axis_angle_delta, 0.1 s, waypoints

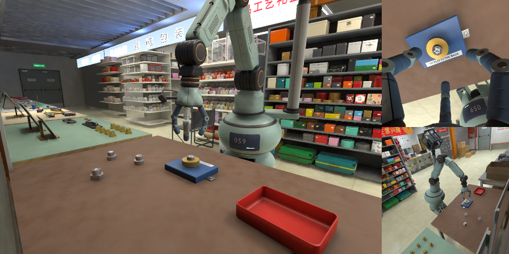R 431 -131 132, 0 -5 -100, -96 -30 1, 79, tips 0 -51 147, 40 23 147, -40 23 147. Base. Camera 1007 132 280, -90 -39 -20, -40 92 -1

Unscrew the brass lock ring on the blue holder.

position: 1.0 1.2 -3.2; rotation: 0.94 0.02 -0.35 2.9; gripper: 6.9; thumb: 0.0 0.2 0.0; index: -0.7 -0.4 -0.1; middle: 0.7 -0.4 -0.1
base: -0.1 0.0 0.0
